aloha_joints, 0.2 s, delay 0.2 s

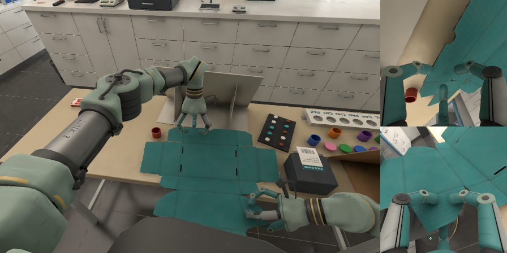R joints 58 62 -96 122 -81 28 -101, 342 -101 51, 2 83 -55, 58 -46 -67, 23, tips 0 -20 133, 17 10 133, -17 10 133. L joints 83 11 -97 44 -114 109 -114, 597 121 71, -24 -5 -97, -35 -93 13, 44, tips 0 30 133, 27 -15 133, -26 -15 132. Torso joints 423. Base. Camera 106 17 610, 68 16 -72, 23 -97 0
[1.455, 0.193, -1.688, 0.761, -1.988, 1.900, -1.994, 0.31, 0.000, 0.030, 0.133, 0.027, -0.015, 0.133, -0.026, -0.015, 0.132, 1.019, 1.076, -1.671, 2.137, -1.417, 0.486, -1.769, 0.16, 0.000, -0.020, 0.133, 0.017, 0.010, 0.133, -0.017, 0.010, 0.133, 0.423, 0.000, 0.000, 0.000]

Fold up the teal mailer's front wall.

[1.421, 0.145, -1.695, 0.646, -1.984, 1.873, -2.049, 0.31, 0.000, 0.031, 0.133, 0.027, -0.015, 0.132, -0.026, -0.015, 0.132, 1.019, 1.076, -1.671, 2.137, -1.416, 0.486, -1.769, 0.16, 0.000, -0.019, 0.133, 0.017, 0.010, 0.133, -0.017, 0.010, 0.133, 0.423, 0.000, 0.000, 0.000]
